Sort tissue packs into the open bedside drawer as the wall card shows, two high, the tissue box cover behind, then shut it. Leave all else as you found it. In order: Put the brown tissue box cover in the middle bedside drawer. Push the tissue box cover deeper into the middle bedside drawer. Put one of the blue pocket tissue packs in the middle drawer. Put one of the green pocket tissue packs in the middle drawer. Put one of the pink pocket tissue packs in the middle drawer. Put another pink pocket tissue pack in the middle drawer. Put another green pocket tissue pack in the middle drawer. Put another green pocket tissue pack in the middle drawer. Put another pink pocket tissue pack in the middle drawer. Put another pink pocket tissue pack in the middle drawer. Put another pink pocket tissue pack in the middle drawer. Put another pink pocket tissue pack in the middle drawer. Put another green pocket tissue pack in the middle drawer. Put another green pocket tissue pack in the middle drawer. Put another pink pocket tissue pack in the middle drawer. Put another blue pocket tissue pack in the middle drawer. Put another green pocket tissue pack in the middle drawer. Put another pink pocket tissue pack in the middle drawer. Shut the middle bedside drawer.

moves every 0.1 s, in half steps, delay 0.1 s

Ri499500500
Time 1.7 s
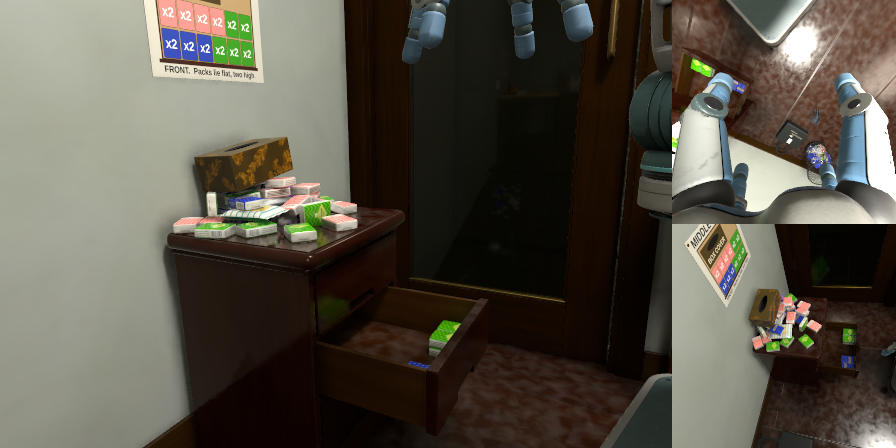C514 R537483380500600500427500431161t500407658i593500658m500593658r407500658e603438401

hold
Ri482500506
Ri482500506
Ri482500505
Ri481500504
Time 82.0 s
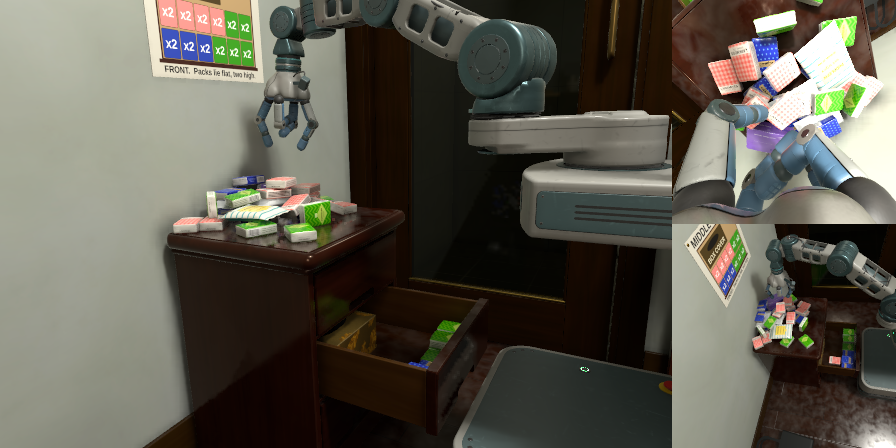C514 R466514534489599502405489530063t500459658i477500597m500541658r515500629e526450483

hold
hold
hold
R498514502498500498500
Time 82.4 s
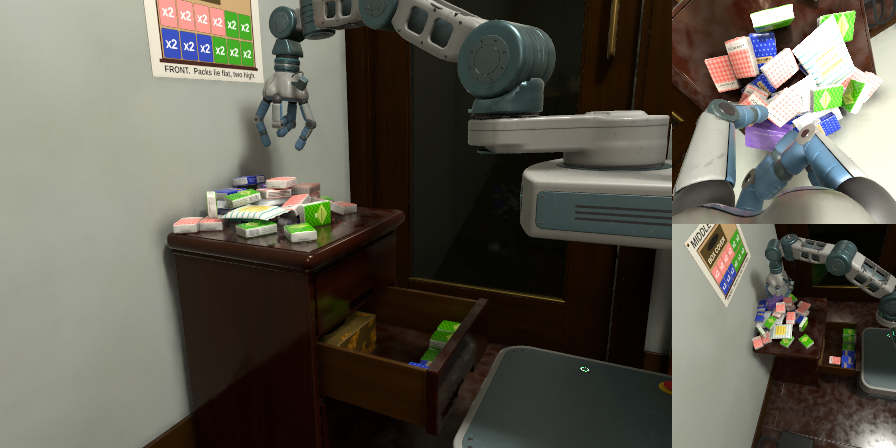C514 R465514535488599502405488530063t500459658i477500597m500541658r515500629e526451485

R494532501499500494500
R488558503497500488500e468560512
R484574500496500483500
R488578503496500485500
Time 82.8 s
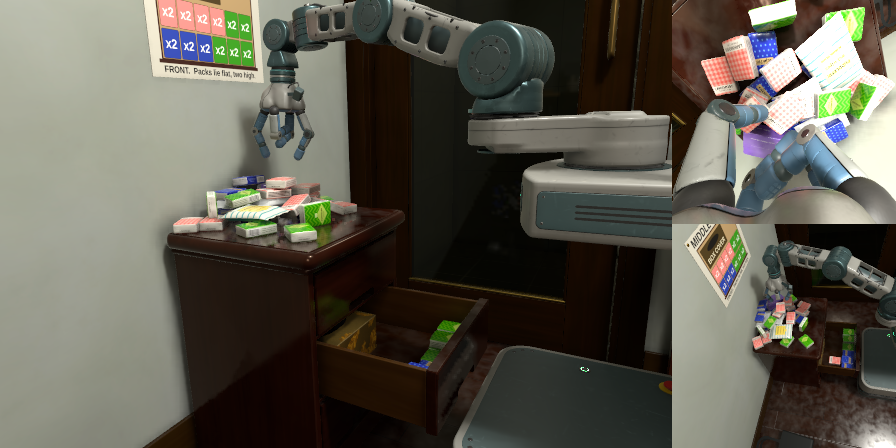C514 R464523535494600500405494530063t500459658i477500597m500541658r515500629e523457487

R492566501499500492500
R494548499
R496534500
R500518502
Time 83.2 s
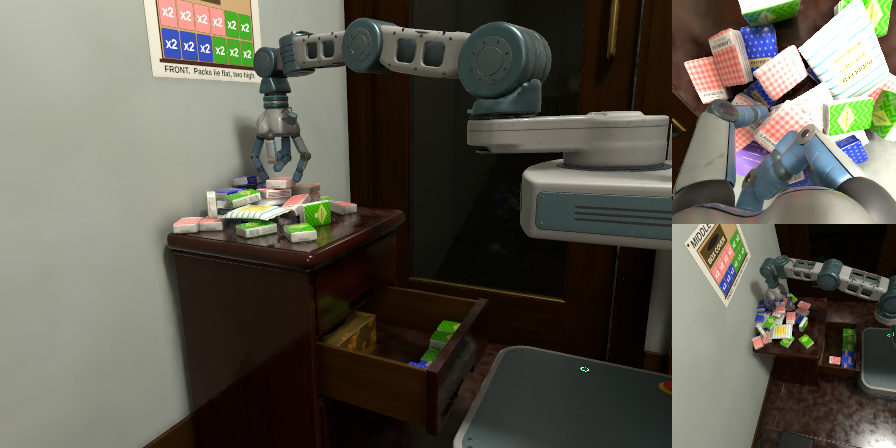C514 R462536535500600499405500530063t500459658i477500597m500541658r515500629e517469489

hold
R500500500
hold
hold
Rt500514500m500491501
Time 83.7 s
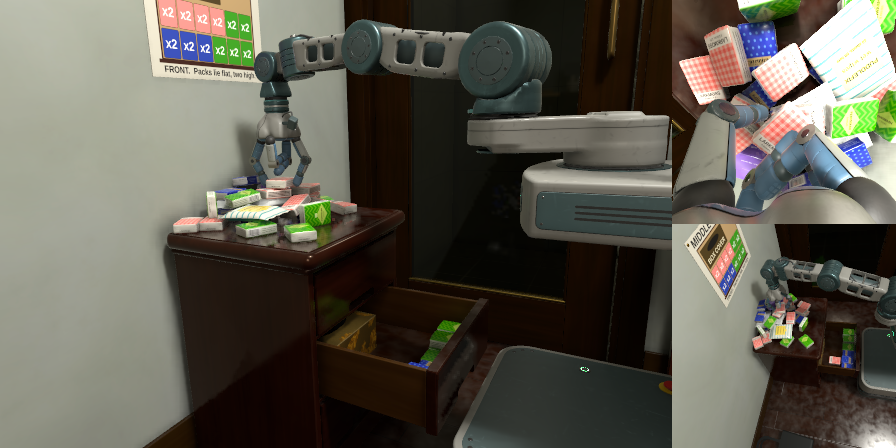C514 R462537535499600499405500530063t500459658i477500597m500541658r515500629e517470488

hold
Rm500491501
Rm500490499
hold
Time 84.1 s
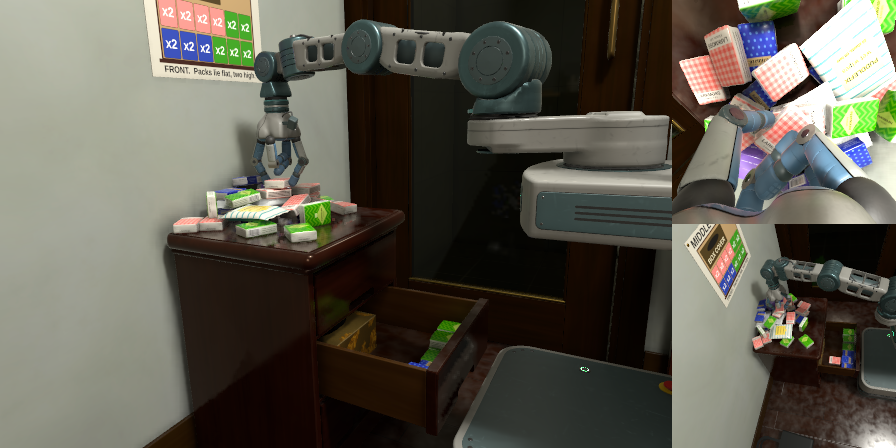C514 R462537535499600499405500530044t500472658i477500597m500534659r515500629e517470488

hold
Rm500496499
hold
hold
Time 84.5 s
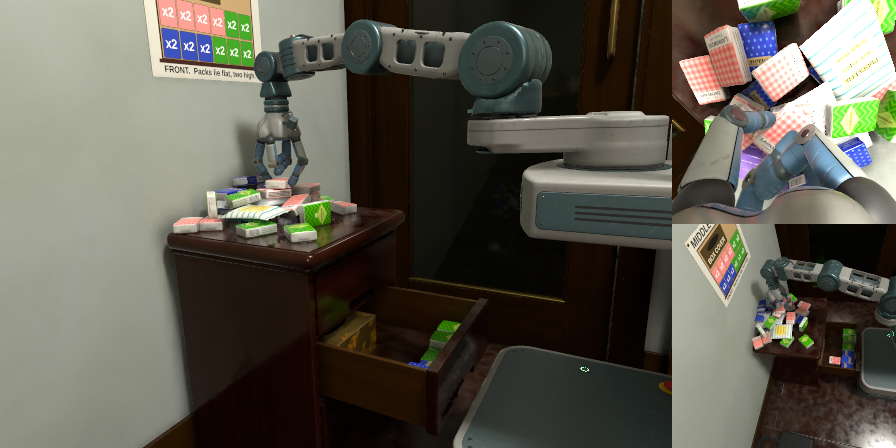C514 R462537535499600499405500530038t500472658i477500597m500529658r515500629e517470488

R500486500
R502470498
R511450493
R517440490
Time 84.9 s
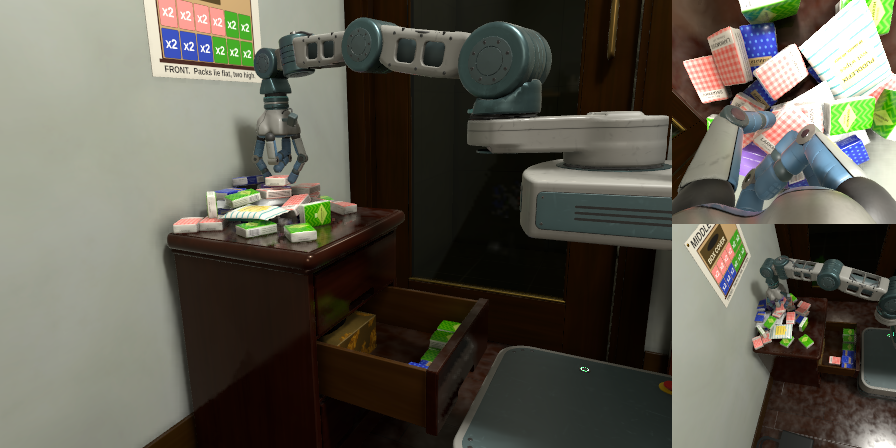C514 R463534535499600499405500530038t500472658i477500597m500529658r515500629e517468488

R518448488
R515466492
R509484493
R504494498
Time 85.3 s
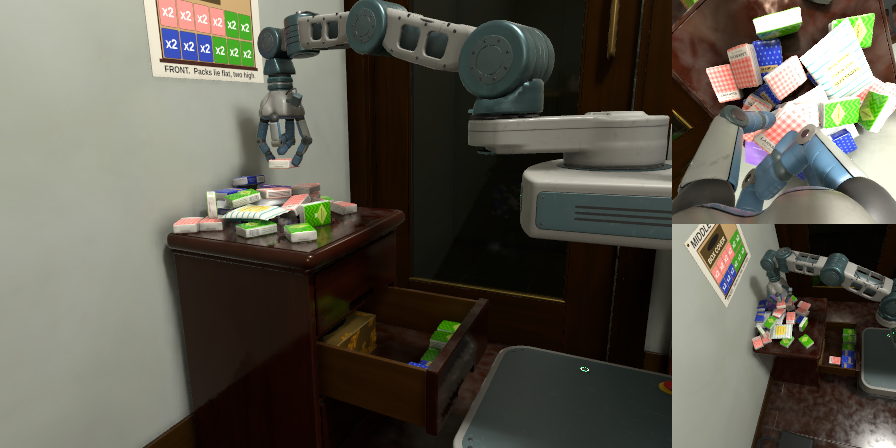C514 R466524533499600500405499530038t500472658i477500597m500529658r515500629e520461485

hold
hold
hold
hold
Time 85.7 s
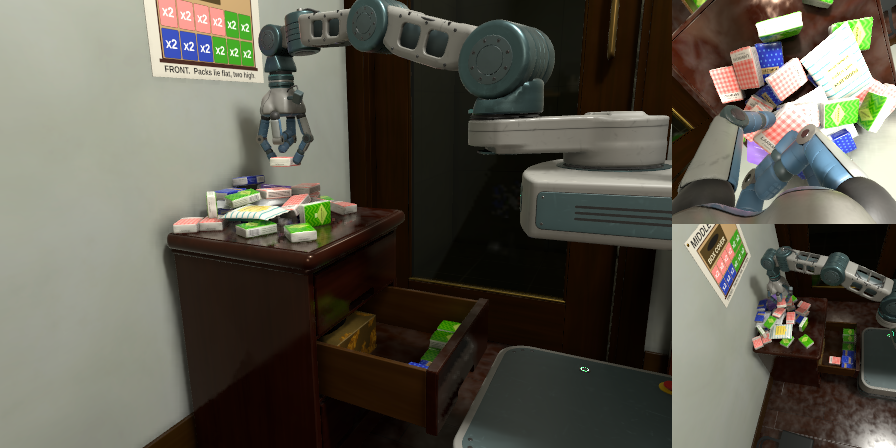C514 R466523533499600499405500530038t500472658i477500597m500529658r515500629e520460485

R513500490500496500500e504502480
R529498477500490500500
R551498458500484500500
R575498447500478500500
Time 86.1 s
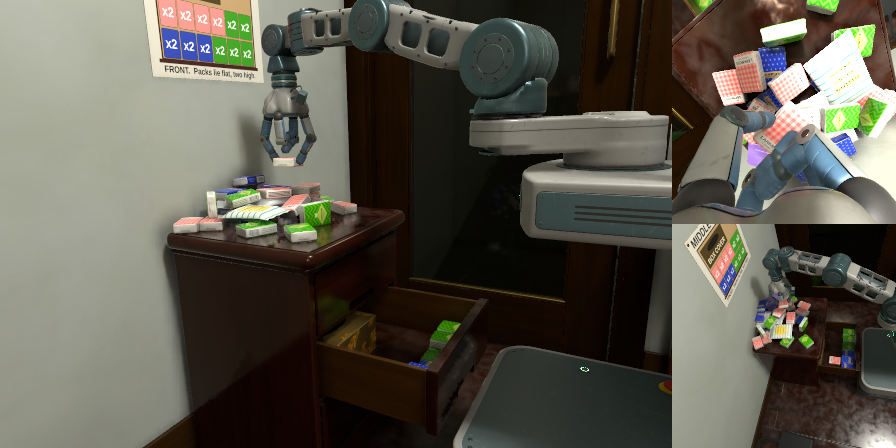C514 R469523531499600499404499527038t500472658i477500597m500529658r515500629e521460481

R589498434500474498500
R593498431500474498500
R593500431500474498500e565458415
R595498431500472498500
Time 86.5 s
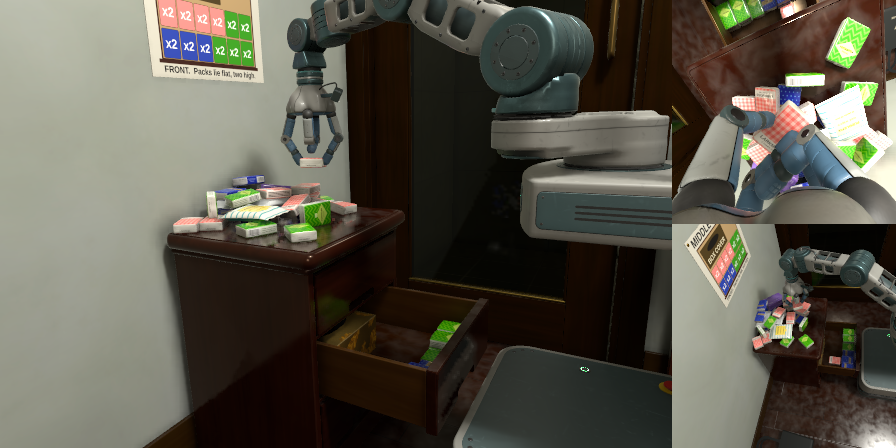C514 R486523518499600499400499510038t500472658i477500597m500529658r515500629e533450463

R595498431500472498500
R593500431500472498500
R593504431500472498500
R591512430500470498500
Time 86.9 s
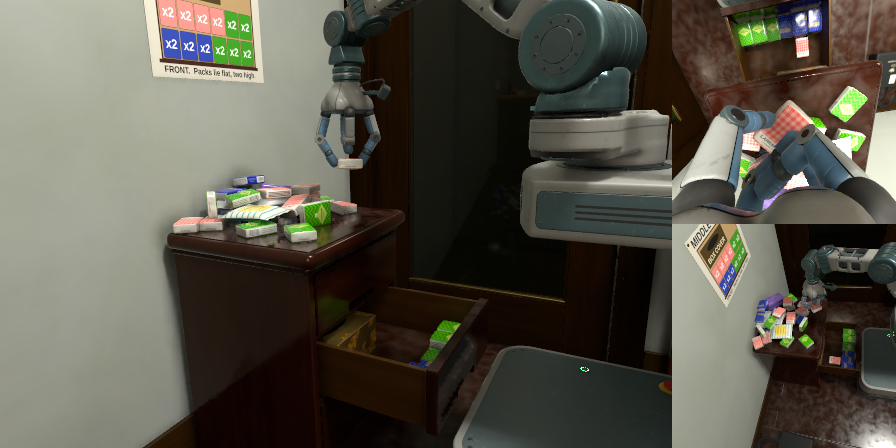C514 R506523503498600500401498490038t500472658i477500597m500529658r515500629e548440447

R587528434500468498500e565472445
R580546439500464498500e553478458
R567568448500462498500e531484478
R551586458500464498500e508494497
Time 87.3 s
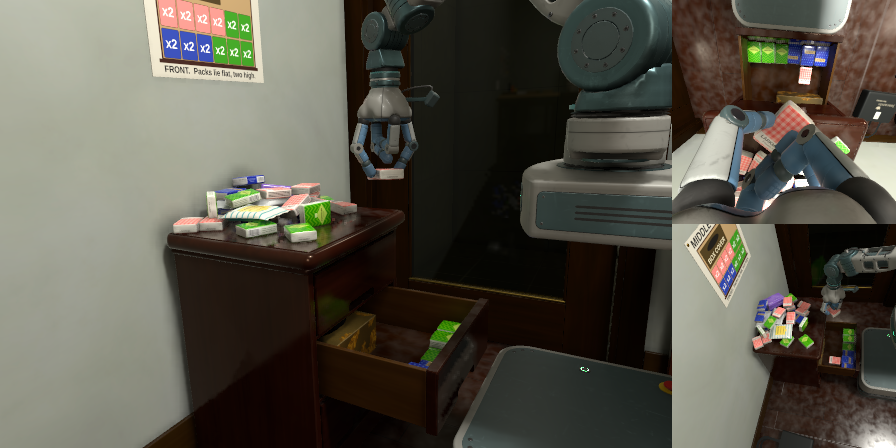C514 R524529489498600500406498466038t500472658i477500597m500529658r515500629e562433436

R534602468500466498500e488510517
R519608480502468498500
R505612489502470500500
R499612494500472500500
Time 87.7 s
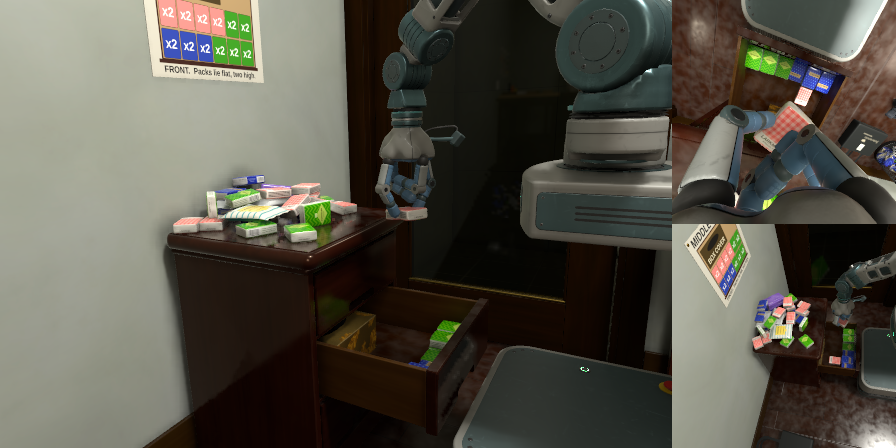C514 R532550482499600500417499444038t500472658i477500597m500529658r515500629e561435438

R494614497500472500500
R492614499502472500500
R494614499502474502500e473582539
R492614501502474502500e478588532
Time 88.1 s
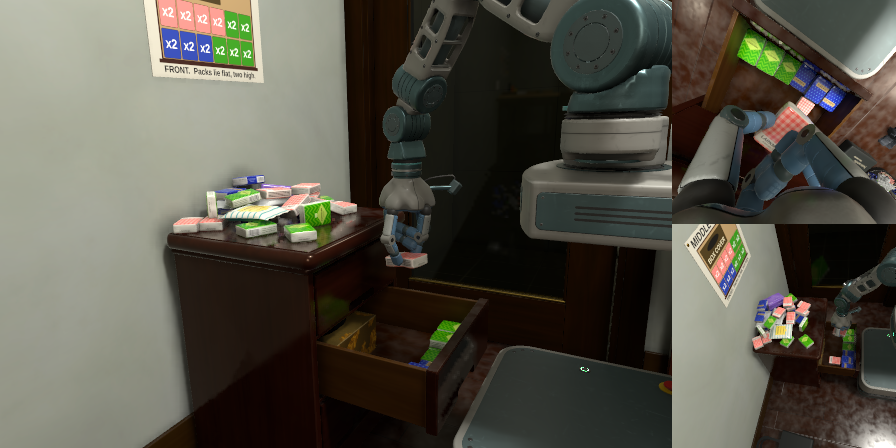C514 R531574481499600499431499427038t500472658i477500597m500529658r515500629e553449448

R492612501502476502500e476588531
R490610501502478500500
R490606503502486500500
R487598505502492502500
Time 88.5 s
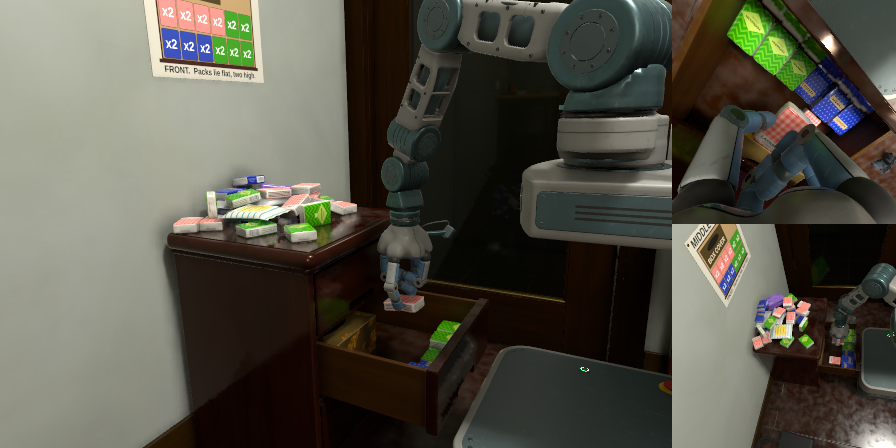C514 R530598481499600499445499416038t500472658i477500597m500529658r515500629e547468456

R487592508
R487586508
R491574505e489574505
R498562502e498560500
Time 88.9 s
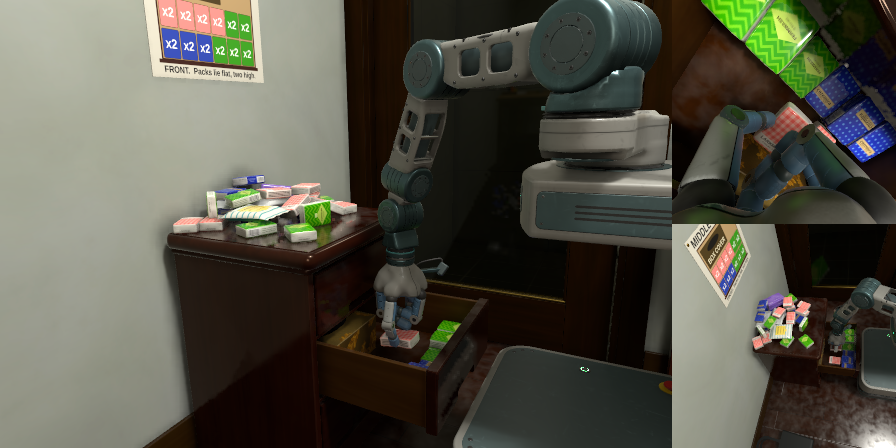C514 R527618482499600499449499414038t500472658i477500597m500529658r515500629e542485461

R502546498
R506532497
R504514497
R502504500
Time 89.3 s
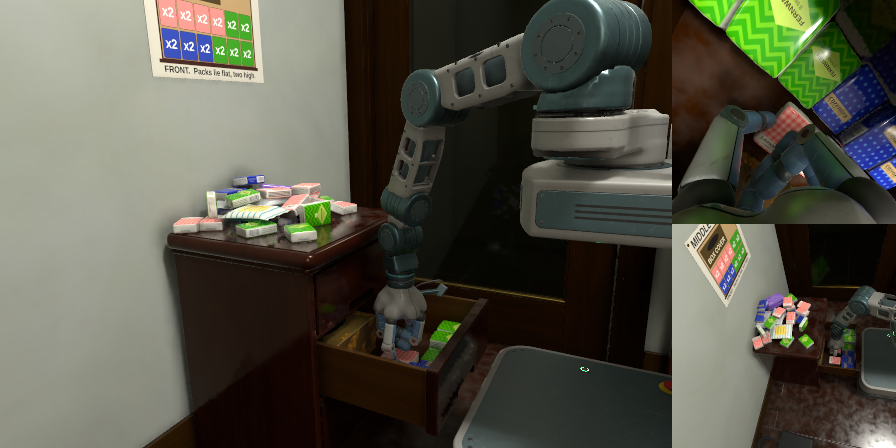C514 R528628482499600500449499414038t500472658i477500597m500529658r515500629e542496462

hold
hold
Rt500488500m500507499
Rt500487500
Rt500489499m500508499
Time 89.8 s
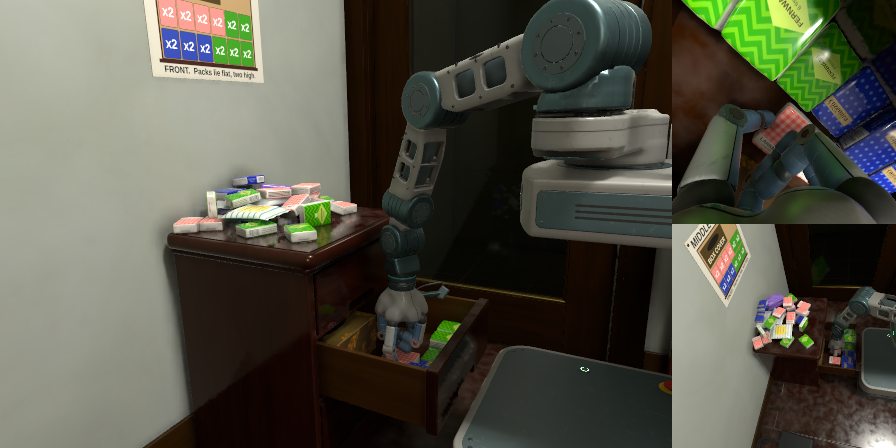C514 R528629482498600500448499414045t500467658i477500597m500531658r515500629e542496462

Rm500508500
hold
hold
hold
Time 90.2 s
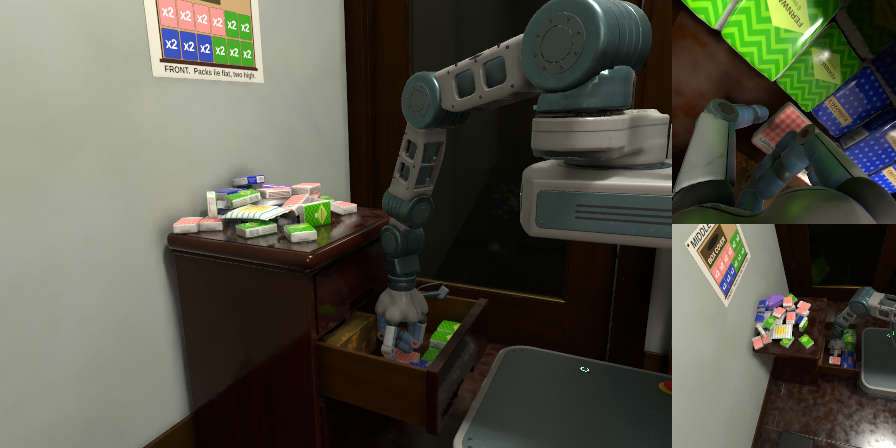C514 R528629482498600500448499414061t500459657i477500597m500540658r515500629e542496462

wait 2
R500496500494500503500
R500494502485500508500
R502492504476500513500
R502490502470500515500
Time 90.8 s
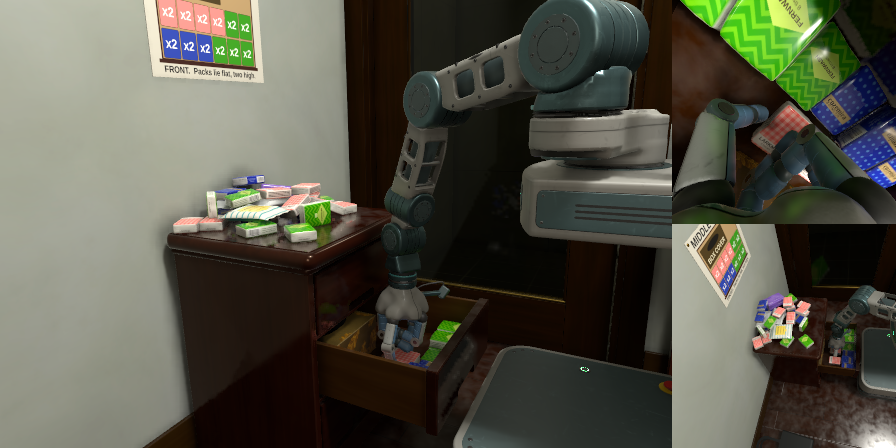C514 R528628482496600495448494415062t500459657i477500597m500540658r515500629e544496464

R500490500472500513500
R495494493480498512500
R487496476489498507500
R478498461
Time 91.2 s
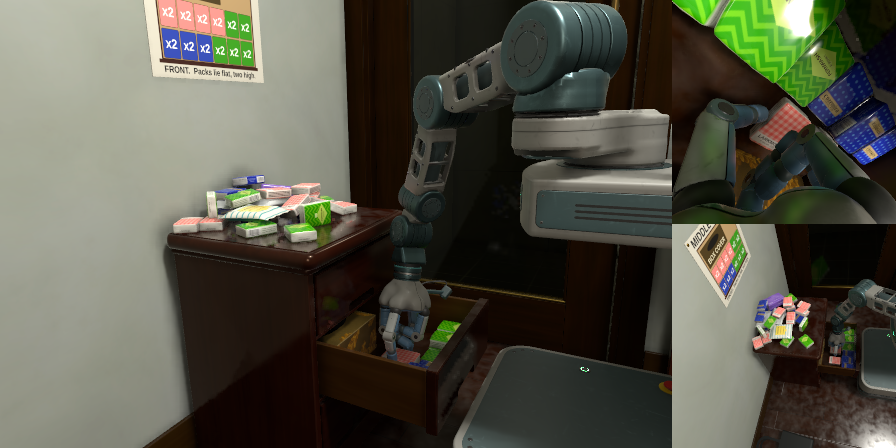C514 R527627481487597478450474417062t500459657i477500597m500540658r515500629e549497473

R472500452e481496472
R470500450e480498467
R472500450e480496469
R472500452e480498469
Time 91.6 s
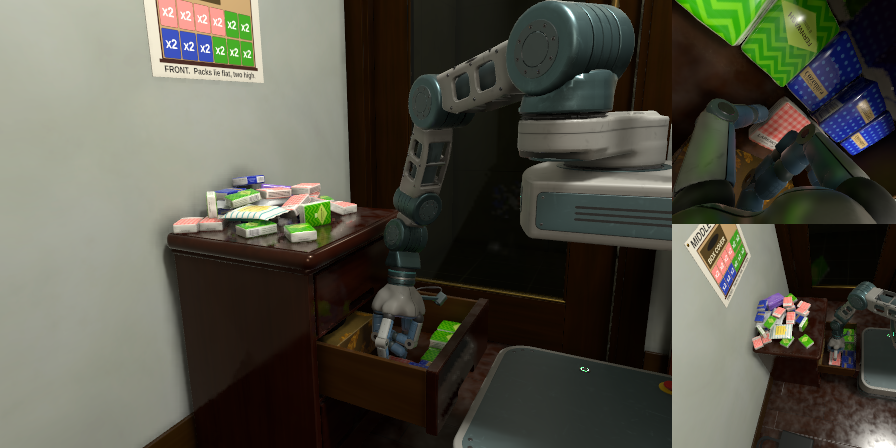C514 R522626472486596476451472418062t500459657i477500597m500540658r515500629e546496468

R476500463
R483500472
R492500485
R497500494
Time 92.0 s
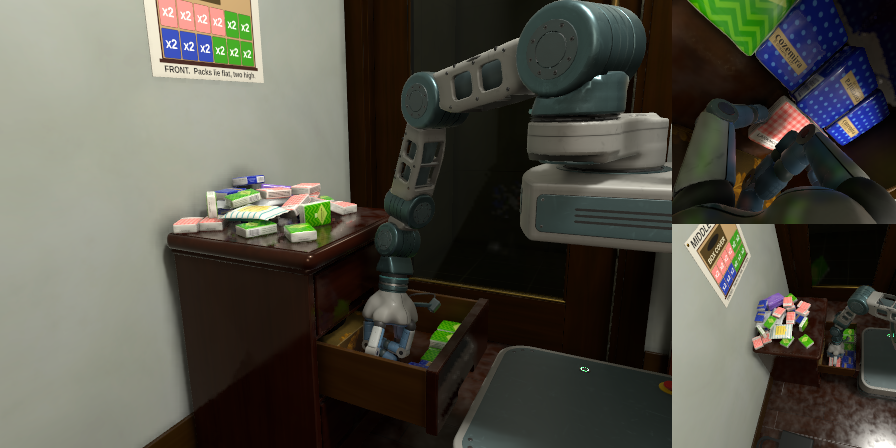C514 R517626464486596476451472418062t500459657i477500597m500540658r515500629e542496463

hold
hold
hold
R502486502502500498500
R502470502507502495500
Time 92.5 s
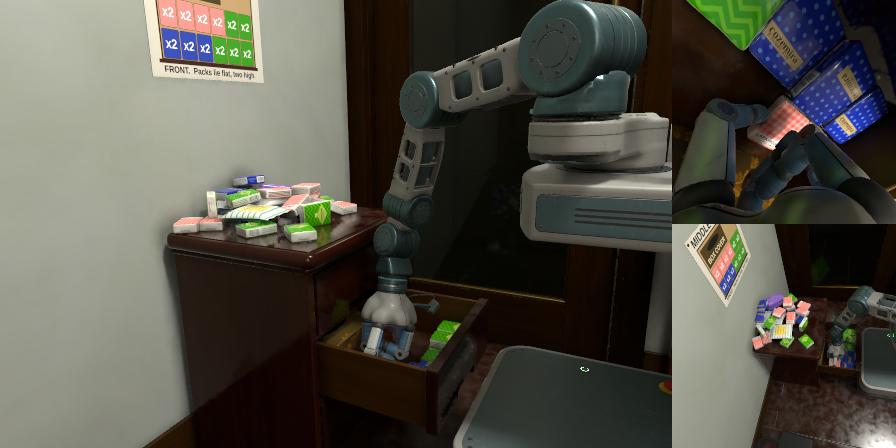C514 R517626463486596476451472418062t500459657i477500597m500540658r515500629e542496463

R506444501511504493500
R510422497511508493500
R513404495507512493500
R513398492503514494500
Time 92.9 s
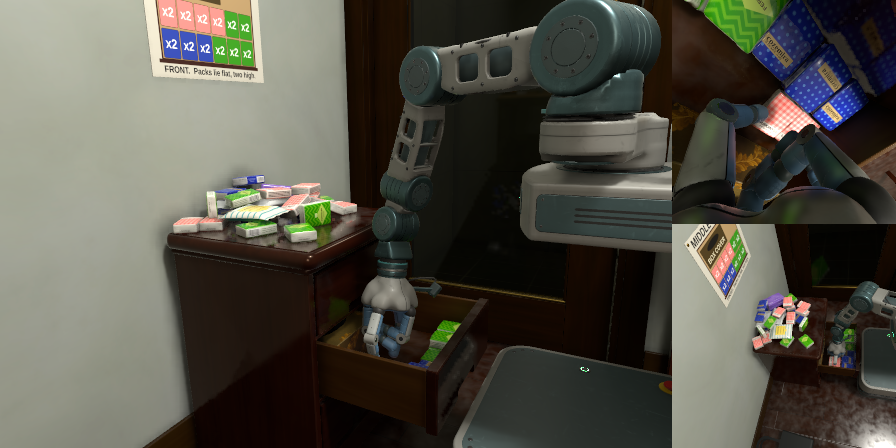C514 R518615464489598483447479418062t500459657i477500597m500540658r515500629e541483458

R513394492503516494500e523400462
R513392492503516494500e530406455
R507392491501516494500
R503392494501516494500
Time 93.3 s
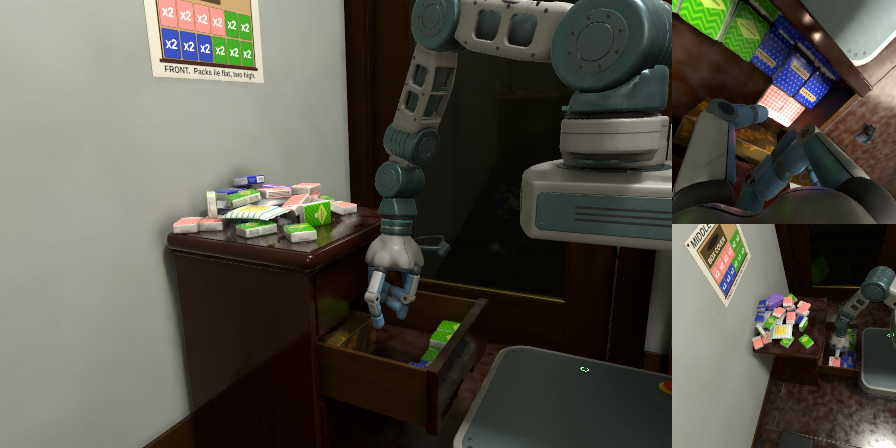C514 R521593462490599487438484423062t500459657i477500597m500540658r515500629e546462450

R500390496501516494500
R500390496503516494500
R498392496503516494500
R495392495501518494500e537440446
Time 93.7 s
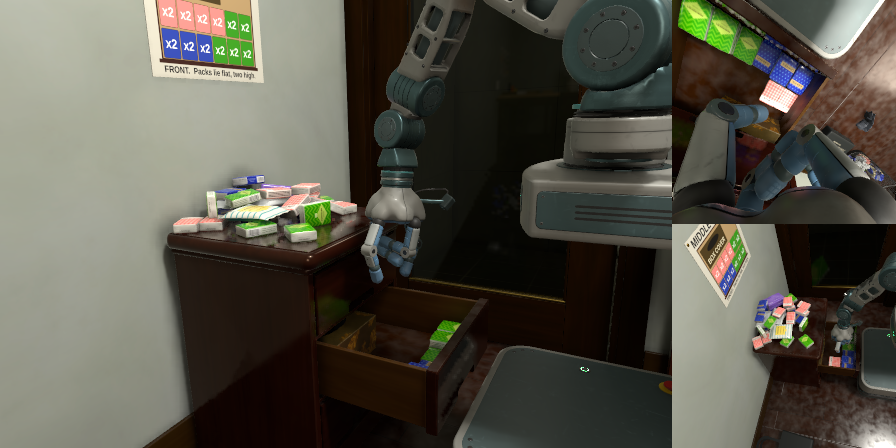C514 R521570461492599490428488431062t500459657i477500597m500540658r515500629e552444440

R486392500501518494500e532450449
R475394505503520494500
R456404515503522494500
R439416521503522492500
